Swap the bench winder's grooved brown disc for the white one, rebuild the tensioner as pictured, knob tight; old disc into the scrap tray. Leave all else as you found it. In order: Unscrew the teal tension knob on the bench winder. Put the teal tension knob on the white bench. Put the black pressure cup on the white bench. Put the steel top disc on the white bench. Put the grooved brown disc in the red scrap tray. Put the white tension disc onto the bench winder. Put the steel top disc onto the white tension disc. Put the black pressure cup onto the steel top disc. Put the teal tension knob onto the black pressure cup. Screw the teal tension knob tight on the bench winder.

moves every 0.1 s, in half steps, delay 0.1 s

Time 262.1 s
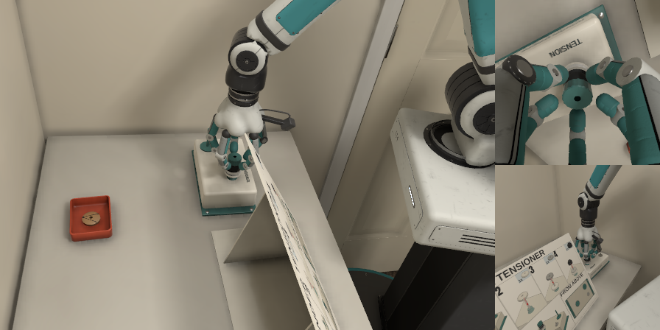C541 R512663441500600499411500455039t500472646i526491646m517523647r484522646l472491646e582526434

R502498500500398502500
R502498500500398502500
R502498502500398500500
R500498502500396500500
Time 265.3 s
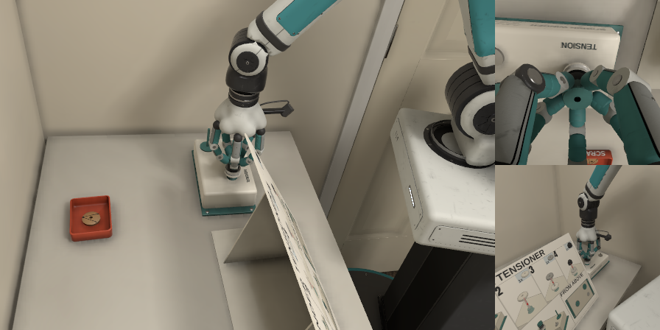C541 R513663441500600500429500430023t500481646i518495647m512516647r489516647l481494647e582526434

R500498502500600500500
R502498502500602500500
R502498502500602500500
R502498502500594500500i480505488r512485489l518507489
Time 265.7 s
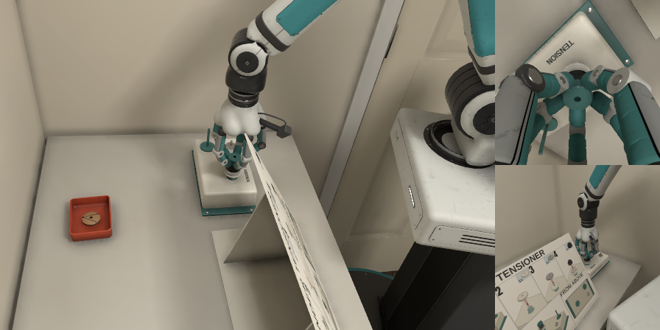C541 R513663441500600500400500499023t500481646i518495647m512516647r488516647l481493647e582526434

R502498502500558500500
R502498502500520500500
hold
hold
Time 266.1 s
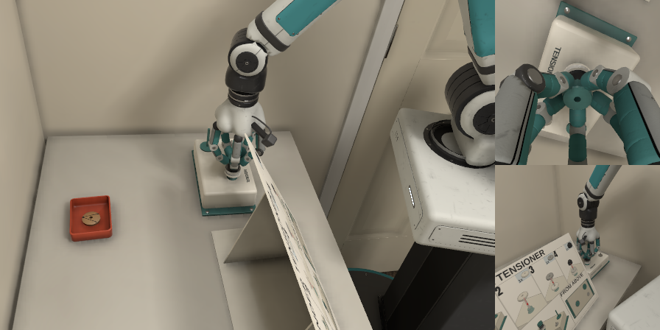C541 R513663441500600500406500534023t500481646i518494647m512516647r489516647l481494647e582526434

Rt500510495i485504492m490489493r509488492l514506493
Rt500503499i495501498m497496498r503496498l505502498
Rt500499500i501500500m501500500r500501500l499500500
R502498502500498500500
Rt500499499m500500499r500500499
R500500502500492500500i500500499m500500499r500500499l499500499
R502500502498456500500t500497499i502499499m501502499r498502499l497499499
